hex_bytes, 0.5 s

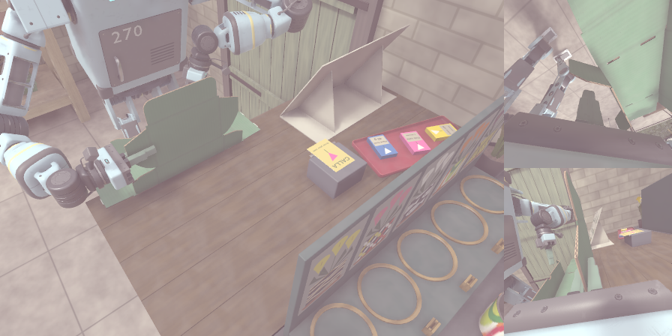R -264 591 625, 79 -1 62, 62 2 -79, 2. L -202 659 924, -28 93 -22, -7 -25 -97, 0. Base. Camera 736, 0 73 69, 100 0 0

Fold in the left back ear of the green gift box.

800800800800800800FFFA307848FA6916E3B90FFF800800800
